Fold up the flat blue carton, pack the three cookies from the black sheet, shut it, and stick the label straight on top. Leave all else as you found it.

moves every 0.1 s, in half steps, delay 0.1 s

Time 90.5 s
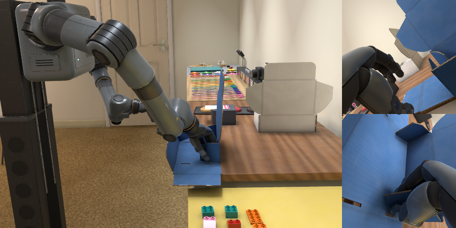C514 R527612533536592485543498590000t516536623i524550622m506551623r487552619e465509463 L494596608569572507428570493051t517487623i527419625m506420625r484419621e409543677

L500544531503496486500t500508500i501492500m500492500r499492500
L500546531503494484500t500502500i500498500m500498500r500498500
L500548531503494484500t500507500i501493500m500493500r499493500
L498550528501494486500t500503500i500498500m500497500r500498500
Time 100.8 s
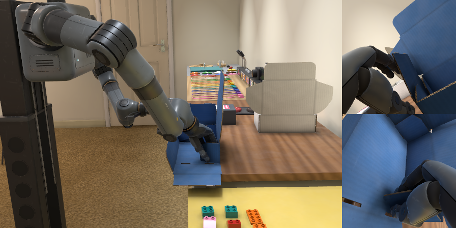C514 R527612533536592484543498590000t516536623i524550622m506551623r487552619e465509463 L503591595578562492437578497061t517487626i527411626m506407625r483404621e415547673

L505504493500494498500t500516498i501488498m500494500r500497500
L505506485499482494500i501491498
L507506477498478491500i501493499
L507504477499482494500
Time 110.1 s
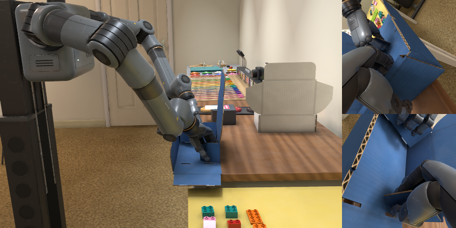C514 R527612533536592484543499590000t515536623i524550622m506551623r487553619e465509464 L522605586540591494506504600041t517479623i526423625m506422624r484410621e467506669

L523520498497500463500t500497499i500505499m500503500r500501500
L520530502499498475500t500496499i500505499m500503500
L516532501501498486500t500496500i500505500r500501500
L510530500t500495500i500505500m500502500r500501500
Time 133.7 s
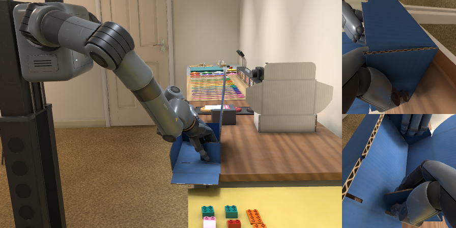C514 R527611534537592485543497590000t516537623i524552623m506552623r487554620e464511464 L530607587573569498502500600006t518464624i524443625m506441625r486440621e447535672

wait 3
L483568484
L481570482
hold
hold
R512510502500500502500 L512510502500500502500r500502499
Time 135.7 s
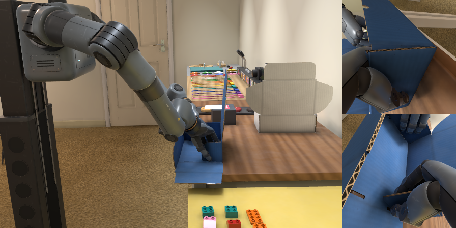C514 R528611534536592486543497590000t516537623i524551623m506553624r487556620e464510463 L531607589571570494509499600006t516467624i524444625m506443625r486442621e449531674

L483524503
L486524499
L490524500
hold
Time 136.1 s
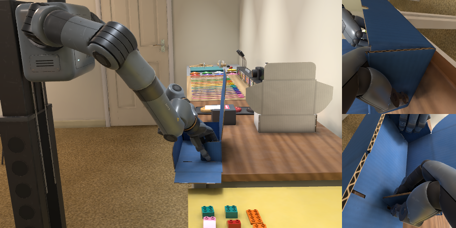C514 R527611534536592486543497590000t515537623i524551623m506553624r487556620e465510464 L529608590570571496508498600007t515467624i524444625m506443624r486442621e448530674

Rt504515495i500496499 L490522498
hold
L491526496
L491528496
L490530498
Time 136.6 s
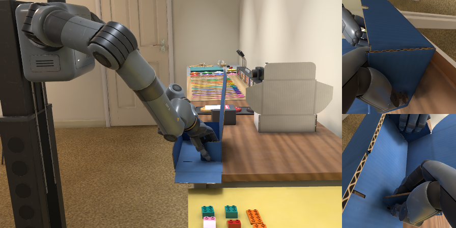C514 R527611534536592486543497590000t516537623i524551624m506554624r487557621e465510464 L529608590570571496507498600006t515467624i524444625m506443624r486442621e448530674

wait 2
R507508497t502509497i500497499m500496498r500498499 L488532498
R507506497t500502500i500499500m500499500r500499500 L488534498
R507504497t500499500i500501500m500501500r500501500 L488536498
R507502497
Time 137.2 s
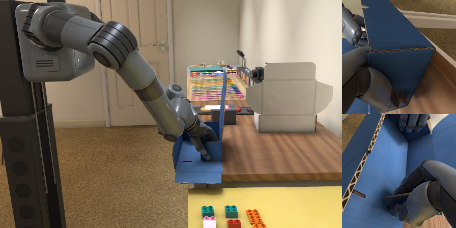C514 R527611534536592486543497590000t515536623i524551624m506554624r487557621e465510464 L529608590570571496507499600006t515466624i524444625m506443624r486442621e448531674

R507500497i500501500m500501500r500501500 L488536498
R506498499m500499500r500499500
R504490501501504504500t501497500i500505500m500504500r500504500
R500476502502508509500i501507500m500505500r500502499 L489536496
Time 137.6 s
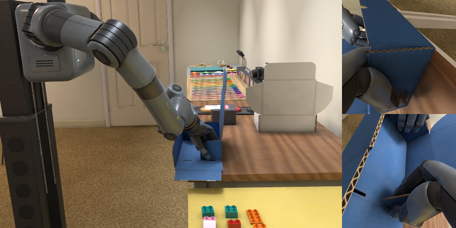C514 R527610534536592486543497590002t515535623i524552624m506555625r486559621e465509463 L529608590570571496507499600006t515466624i524444624m506443624r486442621e448531674

R493444503505518515500t501491500i501512501m500510500r499505499
R488414508508524520500t501497500i500505501m500504500
R485408522506520522500t501492500i501508501m500507500r499508500
R488420538504506521500t501496500i500504500m500503500e521388547 L492528490
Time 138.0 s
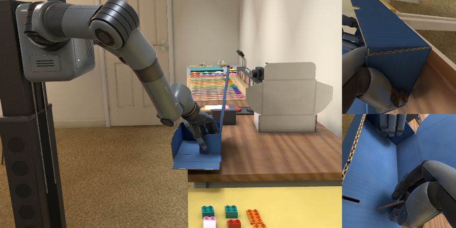C514 R525598535526596486553498585018t516528623i525562624m506563625r486566621e467495464 L529609591569572494509499600006t515465624i524442625m506443625r486442621e448531674

R497440565498486518500t501491500i501509500m500508500r499508500e532404576 L492528488
R505458589495468515500t500498500i500503500m500502500r500500501
R512476602493462513500t500495500i501506500m500506500r500502500
R520486606492464511500t500499500i500503500m500503500r500499500 L491528492
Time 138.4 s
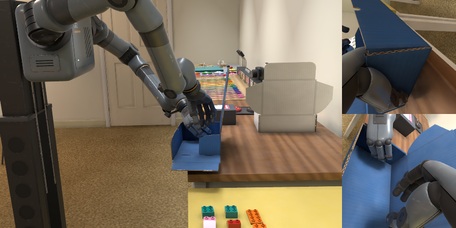C514 R523583550514598488543505590031t517522623i526569625m506569625r485572621e474472484 L529609591569572494510499600006t515465624i524442625m506443625r486442621e448531674

R525498607492466509500t500497500i501505500m500505500r500503500
R530510604493472507500t500499500r500502500
R529516589495478507500t500498500i500504500m500503500r500504500
R523520568497484505500i500502500m500502500
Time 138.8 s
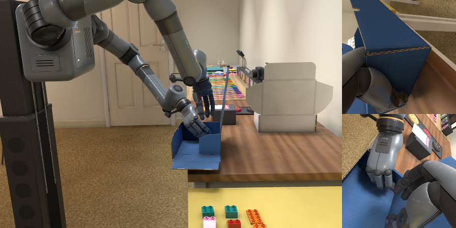C514 R529583572511598485521512597038t517519623i526574625m506574625r485574621e479472511 L529609591569572493510500600006t515465624i524442625m506443625r486442621e448531674

R515528546498490502500
R511534527
R508526512
hold
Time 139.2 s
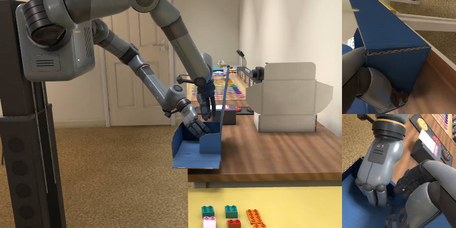C514 R531588581510598484515514598041t517518623i526576625m506576625r485576621e480478518 L529609591569572493510500600006t515465624i524442625m506443625r486442621e448531674

hold
hold
hold
R500488492500502500500 L494522489498504491500t502491498i500505498m500502499
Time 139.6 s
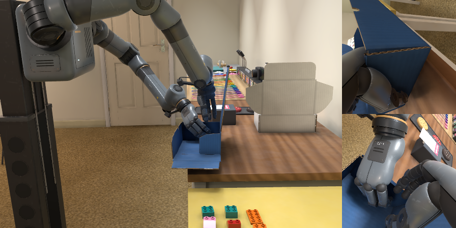C514 R531588581510598484515514598041t517518623i526576625m506576625r485576621e480479518 L529609591569572493510500600006t515465624i524442625m506443625r486442621e448531674

R496474481500504500500r500499500 L496518489499504494500t503486496i499509497m500504499r500501500
R494472470502508500500 L500514490501504496500t504481493i499512496m500506498r500502499
R490478459504512499500t500501500r500498500 L502510492500504498500t504480493
R482484439507518497500i500499500m500499500r500499500 L505508495500502498500
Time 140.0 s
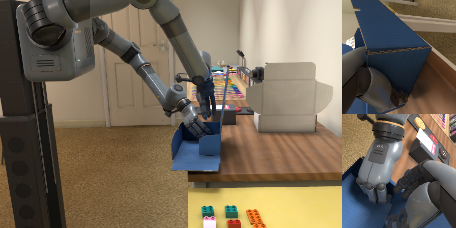C514 R530584577510598485518513597041t517518623i526576625m506576625r485576621e479473514 L529609591568573494511498599005t515465624i524443625m506443625r487443621e450529674

R477488422509524494500t500502500i500498500m500498500r500498500 L507504495502502500500
R474492417509528494500t500504500 L507504497503502505500
R474496415507530493500t500502500i500498500m500498500r500498500 L505504497503502505500
R477498420507534495500t500503500i500498500 L500504498503500507500
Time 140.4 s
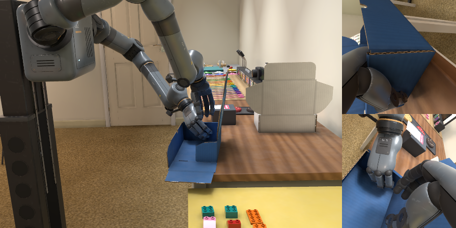C514 R525581562512599489535506594037t517520623i526574625m506574625r485574621e476471492 L530609590567574495512496599004t514465624i524444625m506443625r486443620e453526673

R480502427507536495500t500507499i500495499m500497499r500498500 L500506498503500507500
R484504429505538495500t500501500i500499500m500499500e464520424 L500508498503500507500
R487508432503538495500t500505500i500497500m500498500r500498500e466518438 L500510500502498509500
R489508443503536496500t500499500i500501500m500501500r500499500e469518449 L500516500503498507500
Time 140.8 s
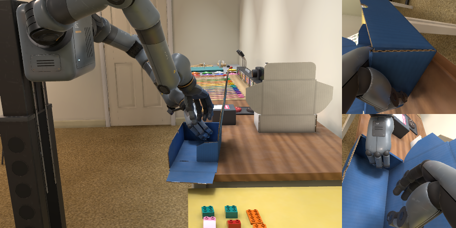C514 R520581546514599490559500581029t517525623i526570624m506572624r485572621e469475471 L530609590564576496513494599004t514464624i524444625m506443625r486443620e457522672

R493506454503530496500t500498500m500499500e475516462 L500522500
R497504473502516498500i500501500 L500522500501500504500
hold
hold
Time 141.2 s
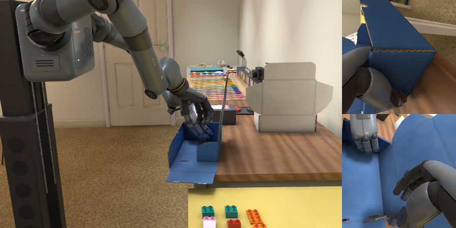C514 R517581535514598490574496567031t517523623i526571624m506571624r485571621e463478462 L530609590563577497513494599004t514464623i524444625m506444624r486443620e459521672

R506504501
hold
hold
R504502499
R505502497
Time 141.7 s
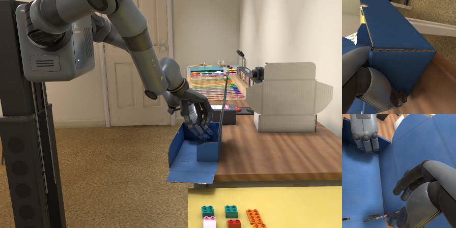C514 R517581535514598490574496567031t517523623i526571624m506571624r485571621e463478462 L530609590563577497513494599004t514464623i524444625m506444624r486443620e459521672

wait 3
L500522500
L500524500
L500526502
hold
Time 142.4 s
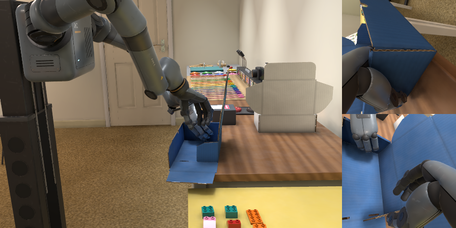C514 R517581535514598490574496567031t517523623i526571624m506571624r485571621e463478462 L530609590563577497513494599004t514465624i524444625m506444624r487443620e459521671

R506504501 L500528502
hold
hold
hold
R486506489504520499500t500499500i500501500m500501500r500501500
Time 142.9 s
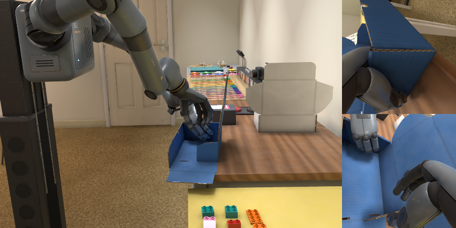C514 R517581535514598490574496567031t517523623i526571624m506571624r485571621e463478462 L530609590563577497513494599004t514465624i524445625m506444624r487443620e459522671

R467510479511538496500t500498500i500502500m500502500r500502500
R456512475513546495500e471542462
R455512473514550493500t500497500i500502500m500502500r500503500e476536469
R453510472514552493500m500502500r500502500
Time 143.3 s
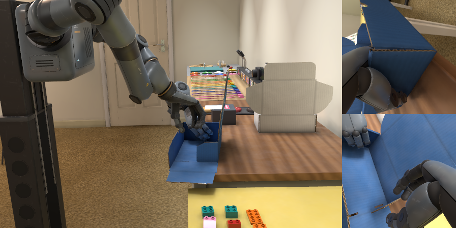C514 R508583530516598493591488539035t517521623i526573624m506573624r485573621e457486455 L530609590563577497513494599004t514465624i524445624m506444624r487443620e458522671

R452512474513550495500t500497500i500502500m500503500r500502500
R452516474512548492500m500502500
R454518476511548488500t500498500i500503500m500502500r500502500e499550496
R450522484509544484500i500502500r500502500e503566505
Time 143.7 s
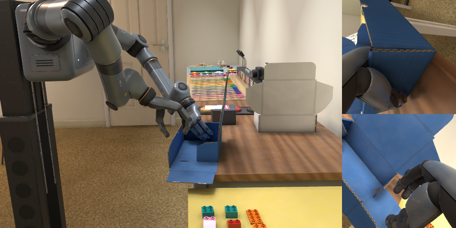C514 R496586525521598496598479502040t517518623i526575624m506576624r485575621e454495451 L530609590563577497513494599004t514465624i524445624m506444624r487443620e459522672

R449528490504540478500t500497500i500502500m500502500r500503500e498596508 L500528502
R448536496498534469500e499622524
R447544502493530462500t500497500i500502500m500503500r500503500e489644536
R452552507492522460500i500502500m500502500e471644541
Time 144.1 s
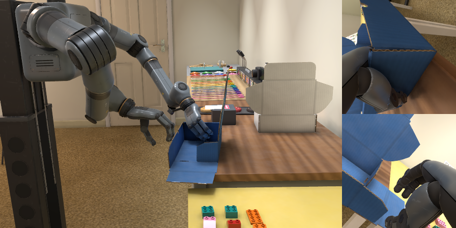C514 R485592523541591488588458478045t517516623i526577624m506578625r485578621e453519455 L530609590563577497513494599004t514465624i524445624m506444624r487443620e458522671

R460564506491514462500t500498500i500503500m500502500r500502500e455632542
R476576505493502464500e448602535
R493584505492490468500t500498500i500502500m500502500r500502500e450576527
R504580503493484476500e454556517
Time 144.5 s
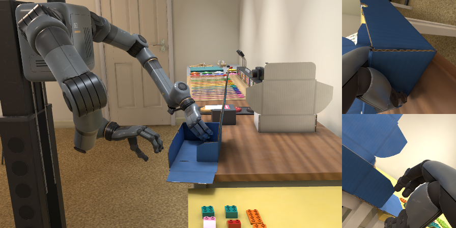C514 R479604524561577482573436477049t516514623i527580624m506580625r484580621e445539461 L530609590563577497513494599004t514465624i524445624m506444624r487443620e459522671

R508568502495484485500e459540510
R508540502498488491500e475520503
hold
hold
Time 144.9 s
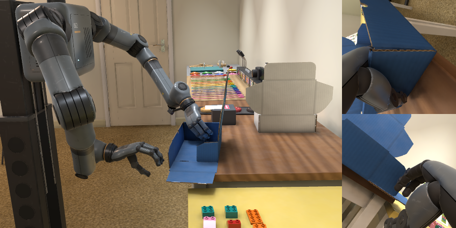C514 R479615525571569486567427487051t516513623i527581624m506581625r484581621e437548464 L530609590563577497513494599004t514465624i524445624m506444624r487443620e459522671

R506502499
hold
hold
R527502495501504504500e495498495
R550502494501508506500e491498492
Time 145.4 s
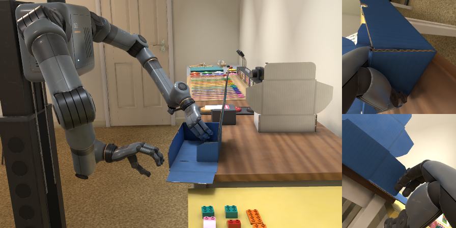C514 R480615524571569486568428486051t516513623i527581624m506581625r484581621e437548464 L530609590563577497513494599004t514465624i524445624m506444624r487443620e459522671

R558500497502514511500
R556496505504520513500
R552488516505526515500
R546484526508530520500
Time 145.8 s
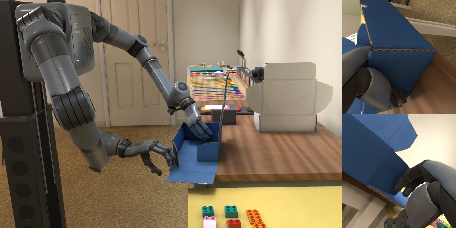C514 R492614525561576478571435474051t516513623i527579624m506581625r484581621e437549466 L530609590563577497512494599004t514465624i524445624m506444624r487443620e459522671

R537482528510528522500i500502500
R531482527512526523500
R523480527518522524500i500503500e510508520
R517480526519518526500
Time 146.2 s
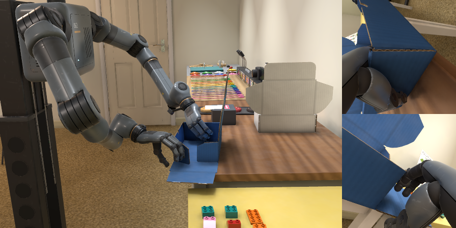C514 R497610530543587476573451453051t516513623i527580624m506581625r484581621e439552472 L530609590563577497512494599004t514465624i524445624m506444624r487443620e459522671

R518482524519516526500
R518484522520514524500t500502500i500498500m500498500r500497500
R516486522515506519500t501504500m500499500
R516488524509498514500t501509500i500495500m500498500r500495500
